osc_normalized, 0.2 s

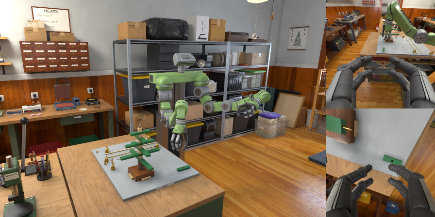R 596 -402 165, 15 -16 -98, -28 94 -19, 36, tips 18 -26 147, 18 26 147, -18 26 147, -18 -26 147. L 632 99 321, 3 -92 -39, -100 -3 0, 38, tips 18 27 147, 18 -27 147, -18 -27 147, -18 27 147. Base. Camera 1635 -1133 749, -83 49 -25, 51 86 0

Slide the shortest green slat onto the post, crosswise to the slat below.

[0.010, 0.020, -0.081, -0.095, 0.130, 0.312, 0.43, 0.000, 0.000, 0.000, 0.000, 0.000, 0.000, 0.000, 0.000, 0.000, 0.000, 0.000, 0.000, 0.000, 0.000, 0.000, 0.000, 0.000, 0.000, 0.40, 0.000, 0.000, 0.000, 0.000, 0.000, 0.000, 0.000, 0.000, 0.000, 0.000, 0.000, 0.000, 0.000, 0.000, 0.000]
